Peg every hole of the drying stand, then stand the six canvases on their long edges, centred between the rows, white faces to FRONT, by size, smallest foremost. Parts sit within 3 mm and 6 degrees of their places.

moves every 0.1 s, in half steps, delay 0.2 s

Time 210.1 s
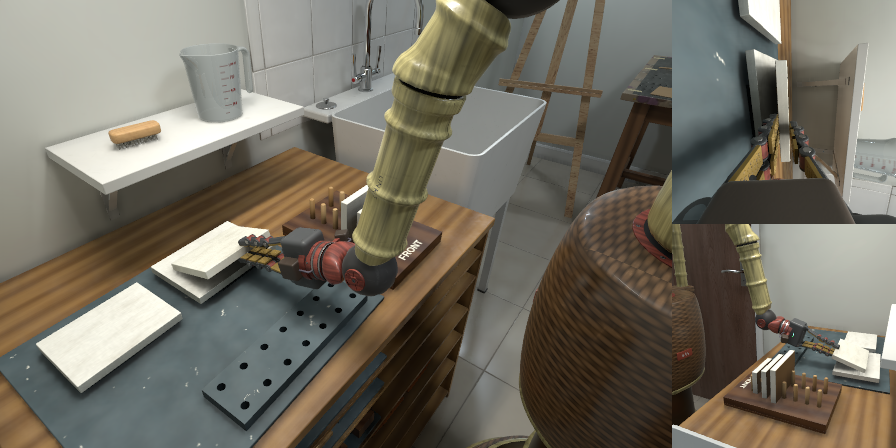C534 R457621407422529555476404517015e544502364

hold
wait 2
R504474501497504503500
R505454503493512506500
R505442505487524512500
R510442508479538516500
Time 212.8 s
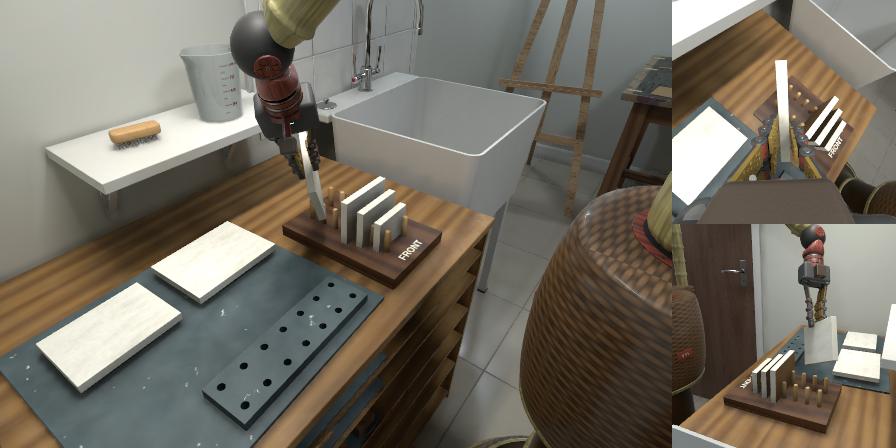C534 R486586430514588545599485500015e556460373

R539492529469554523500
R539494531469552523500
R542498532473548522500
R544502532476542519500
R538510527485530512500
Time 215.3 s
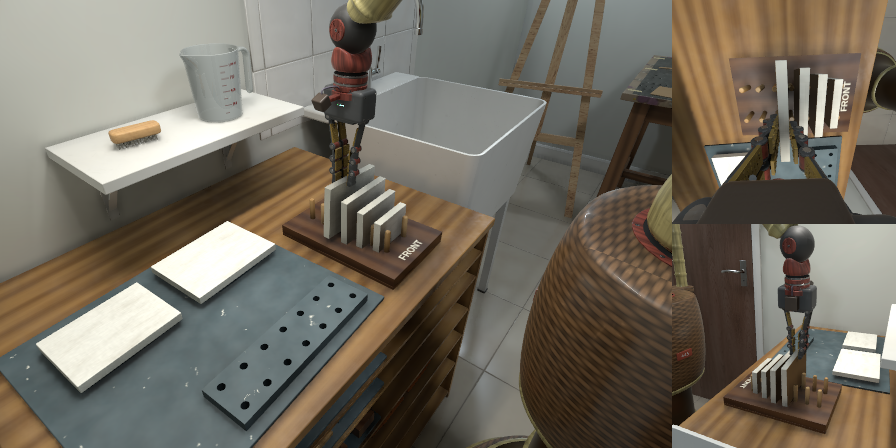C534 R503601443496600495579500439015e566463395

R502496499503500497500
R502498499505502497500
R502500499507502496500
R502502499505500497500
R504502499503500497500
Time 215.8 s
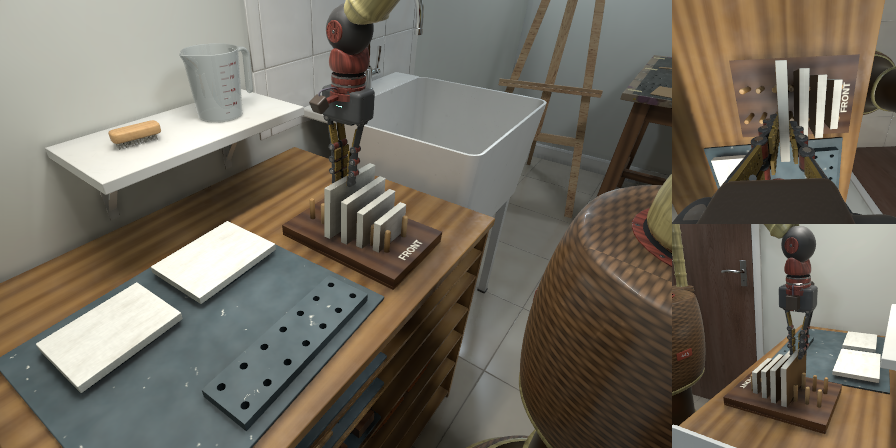C534 R502601443499600498579500438015e565463394

R504502499
R504502499
hold
hold
R502500499500500500510
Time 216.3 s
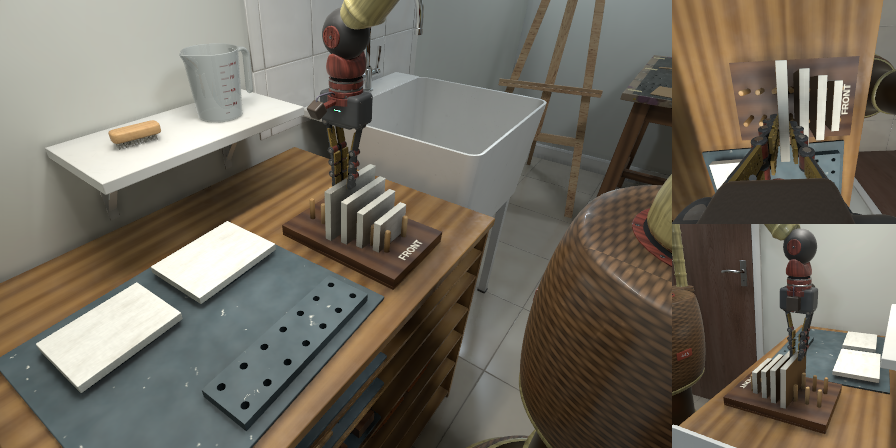C534 R503603443500600500579500438015e564464394

hold
hold
hold
hold
hold
R504490499501500502513
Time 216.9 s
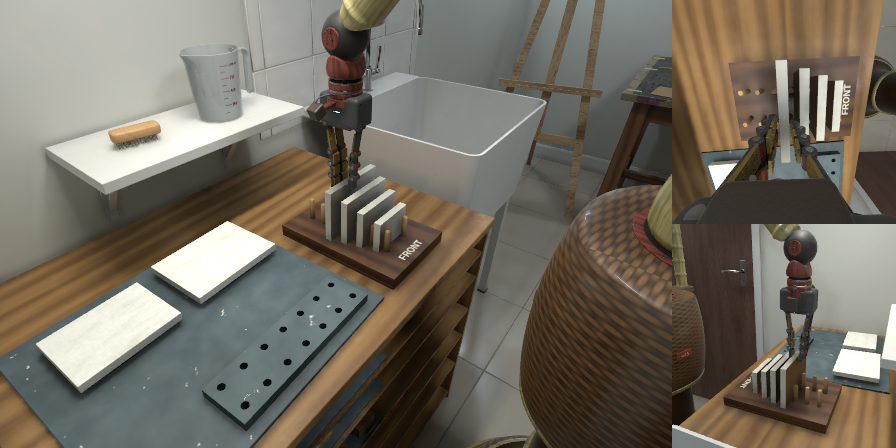C534 R502603443501600500579499438025e564464394

R504474499
R498460494500498500500
R479458468503486497500
R457470441509472494500
R448486427515456488500
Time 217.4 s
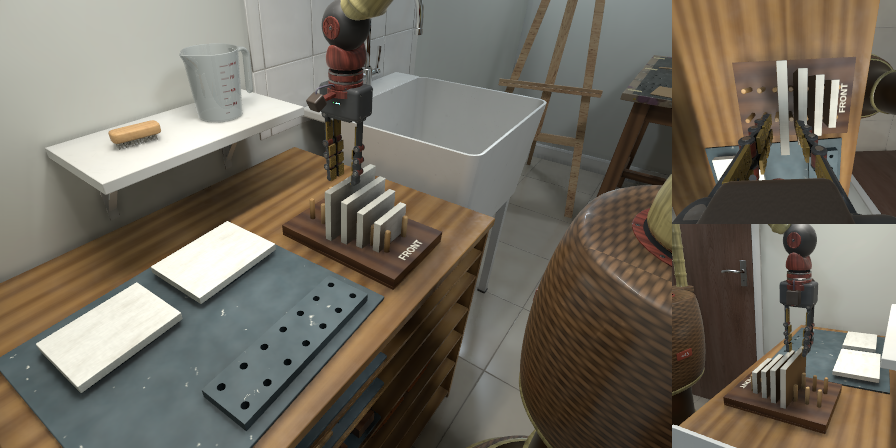C534 R501597441501600501581500441038e565461391

R449498431519442485500
R452506436521436484500
R455508441521436484500
R457510441521436484500
R457510441521436486500
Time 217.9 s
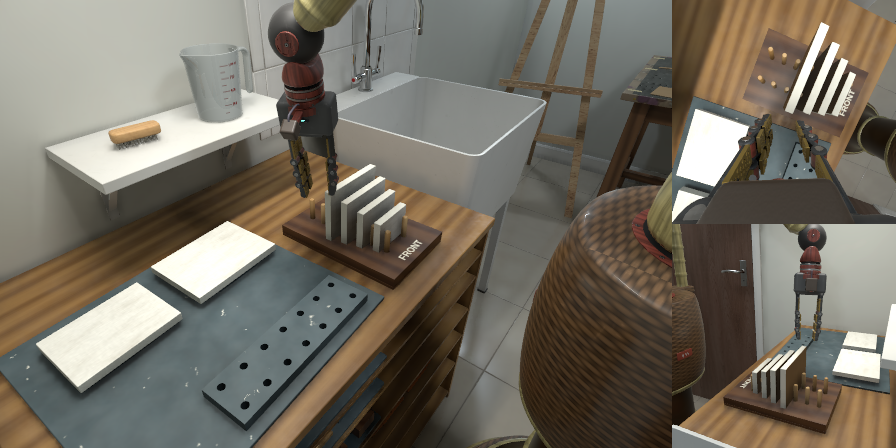C534 R487597423509597521599494488038e555462377

R457512441521436486500
R455512441521434484500
R455514441521434484500
R456514443521436484500
R456516443519436485500
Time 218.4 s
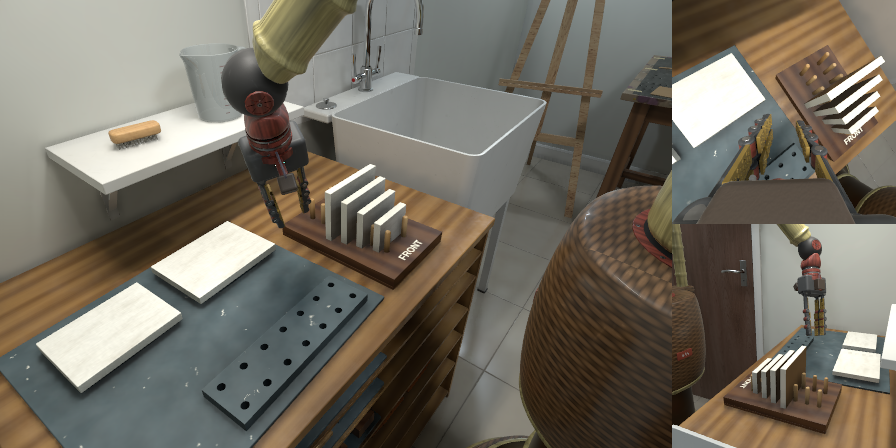C534 R474601407503590544587476544038e548466363

R454516442519436487500
R454516442521436486500
R456518443521434486500
R454518444521434486500
R454518444521436484500
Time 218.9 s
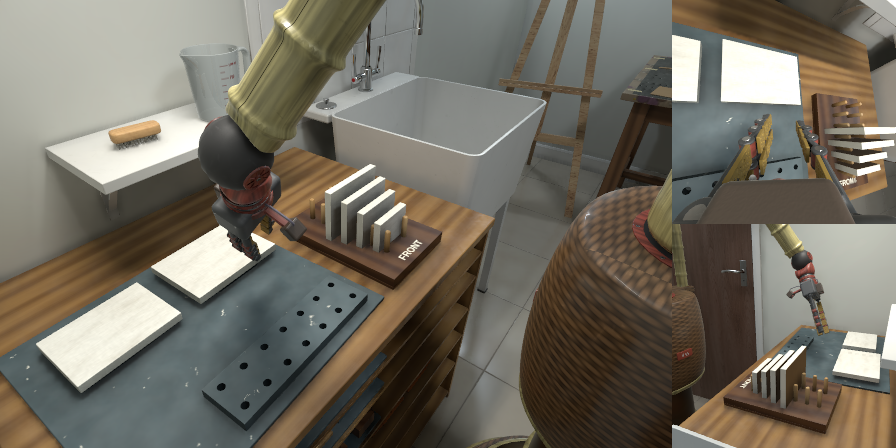C534 R462606391485581557543454577038e543473352

R454520444521436484500
R452520444519434487500
R452522444519434487500
R453522446521434484500
R451522447521436484500
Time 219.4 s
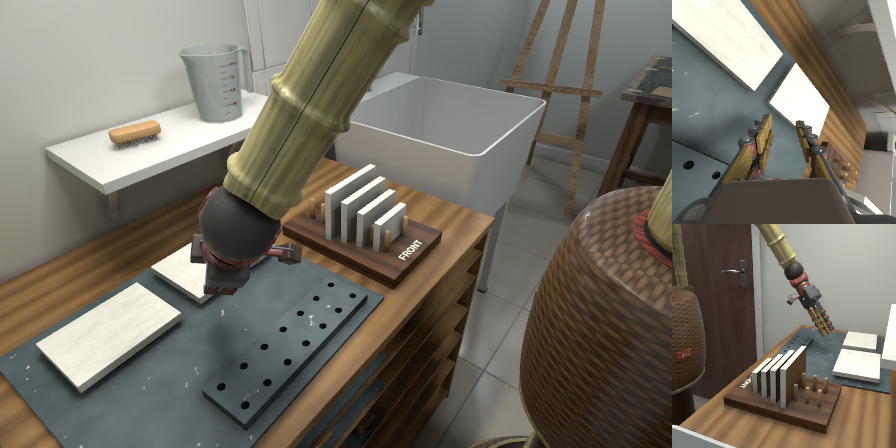C534 R448613376461573556487436575038e540480344

R449524447519438487500
R445528448516444490500
R444532453512456491500
R451528470507474494500
R463522487504488499500
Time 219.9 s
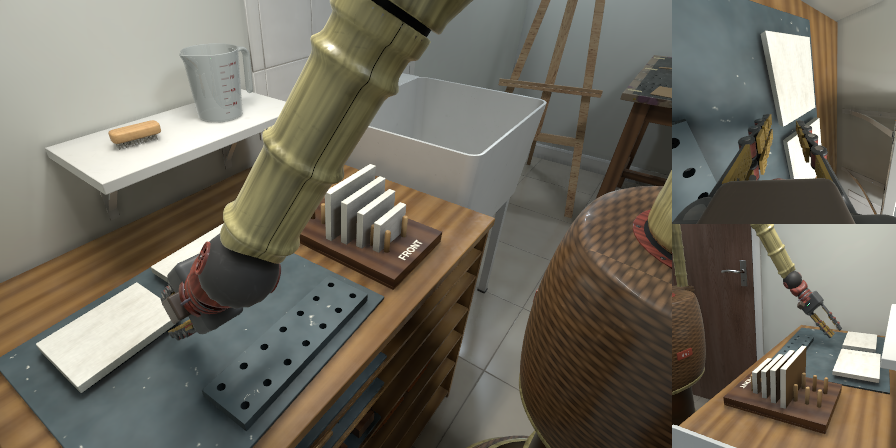C534 R433621362444571543446429545038e535488341

R483510498
R498500501
hold
Re501510504
hold
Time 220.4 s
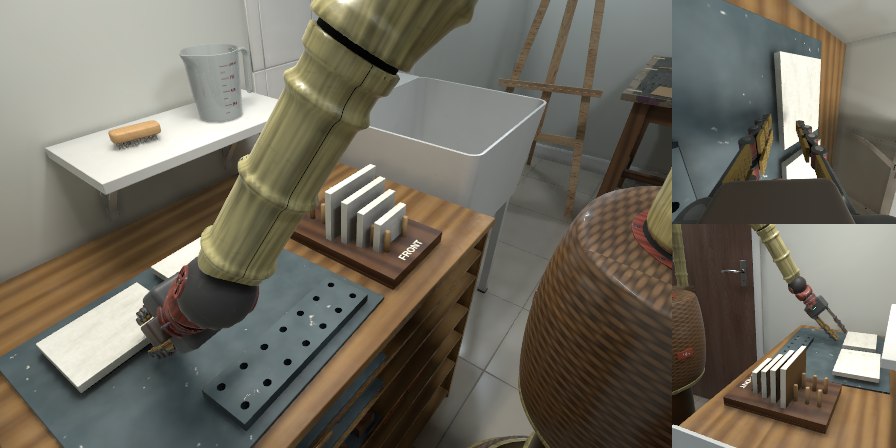C534 R428625359442570541443429541038e532493340

hold
R495504505
R489512511
R485518514
R483516515500498500500
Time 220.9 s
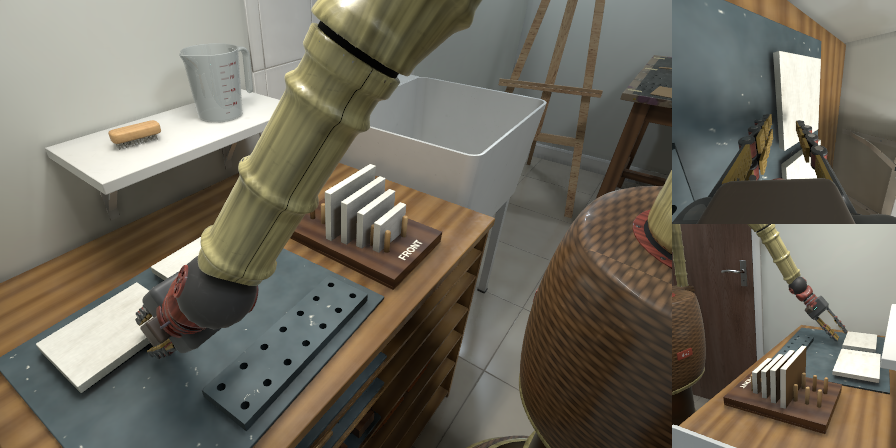C534 R427626361442571541443429541038e531495341

R485514512
R485510512
R489504511
R490498509
hold
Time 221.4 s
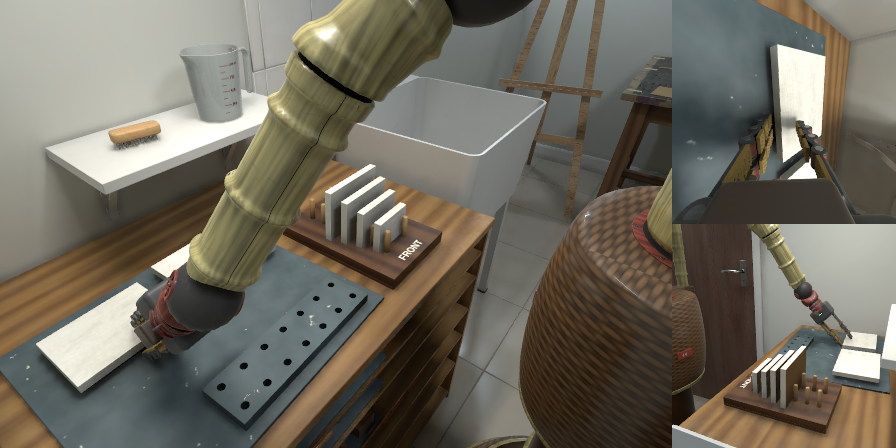C534 R422631364442571541442429541038e528500343

hold
hold
R502496501500500500474
hold
hold
hold
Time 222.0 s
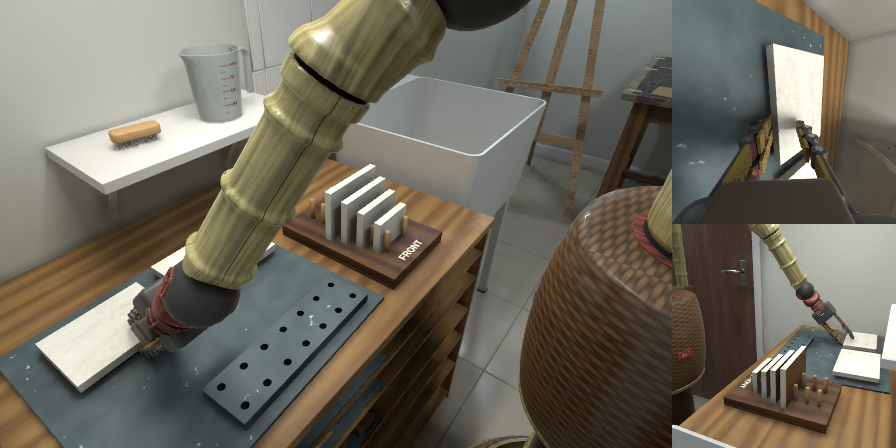C534 R421631365442571541442429541038e528501343

hold
hold
hold
hold
hold
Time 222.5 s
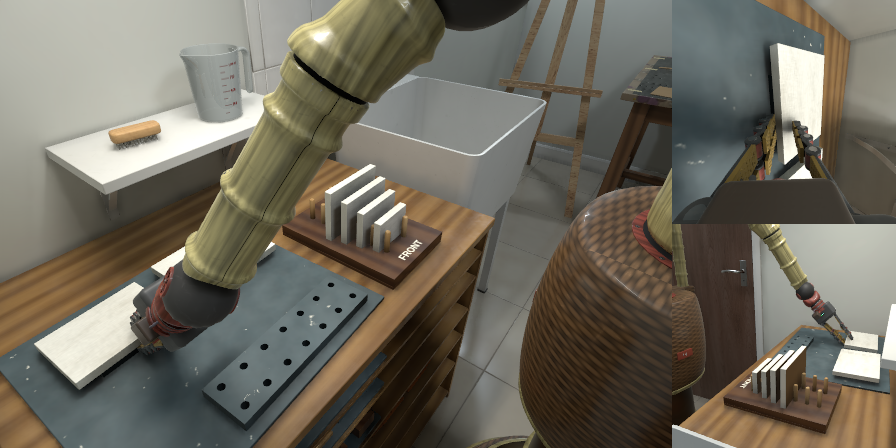C534 R421631365442571541442429541026e528501343

hold
R504496499501500502500
R507490496501500504500
R508478498504500507500
R504468501506500509500
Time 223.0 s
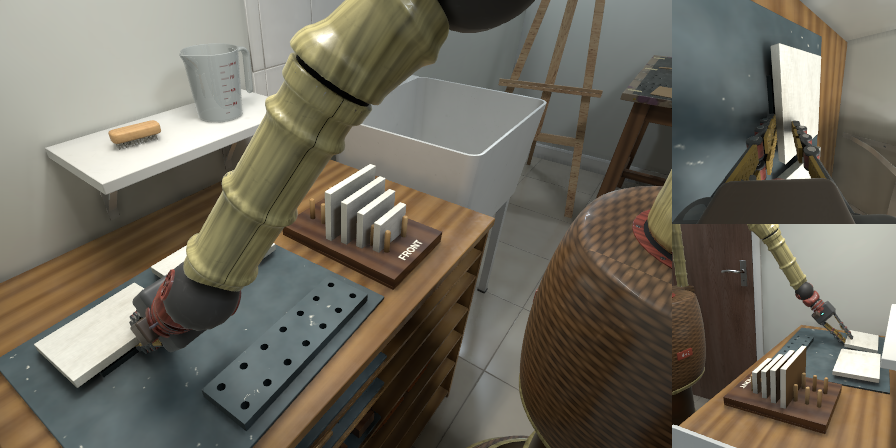C534 R421630365441568542444427540023e529501342

R501464502506500509500
R495460505504500509500
R492458508504500509500
R490460511506500507500
R490464509506500507491
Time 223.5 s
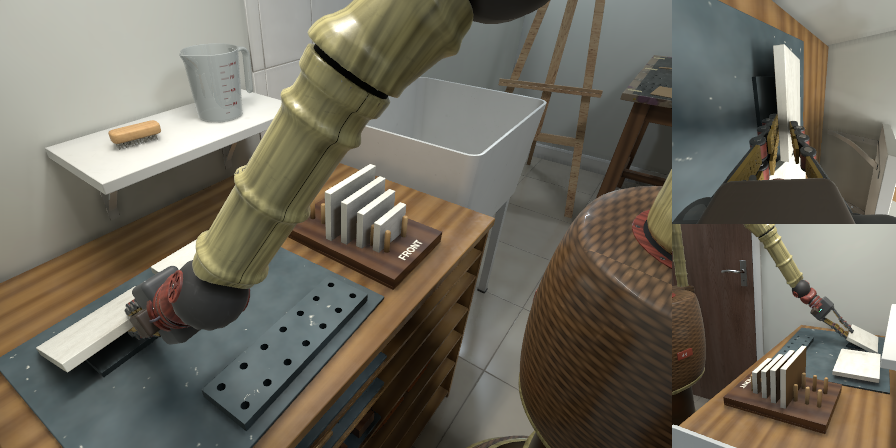C534 R420621366435561546450421536017e533498342

R493468506503500505492
R499478502501500504492
hold
R504494499
R502494499
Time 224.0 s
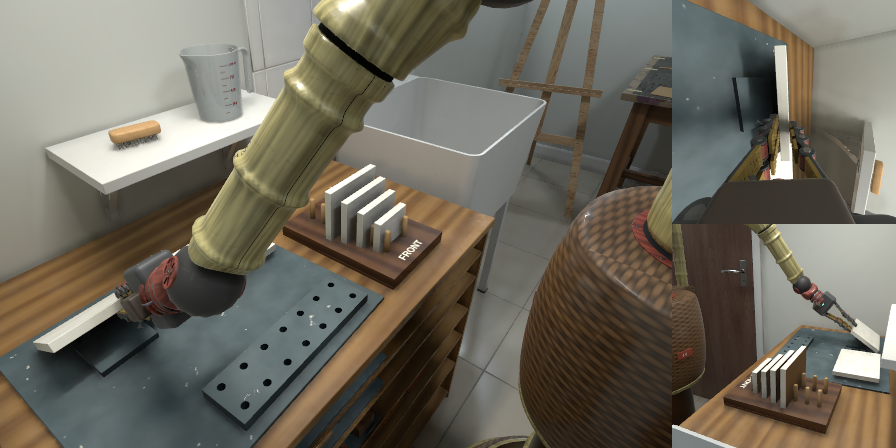C534 R418615367433558547453418534015e534496342

hold
hold
hold
R514478498501502502500
R529458499499508502500
R544442509491520506500
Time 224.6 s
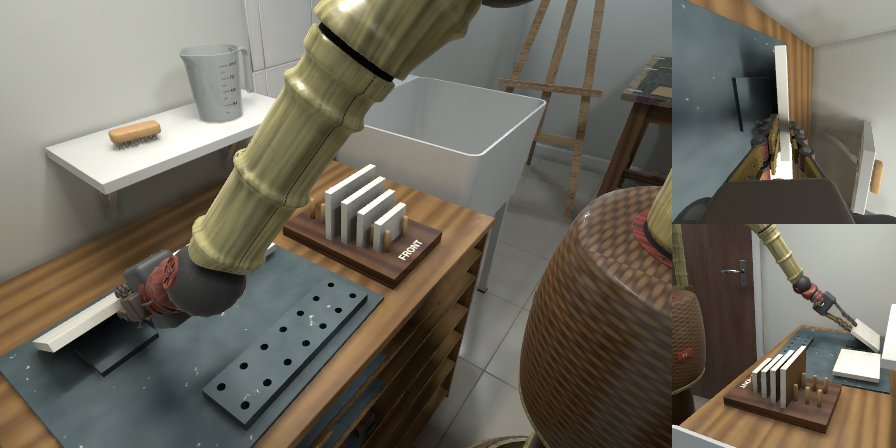C534 R418614367433557548454418534015e534495342

R556440522485534512500
R556446533481544515500
R553456538479550516500
R548464541479552516500
R549468543477552516500
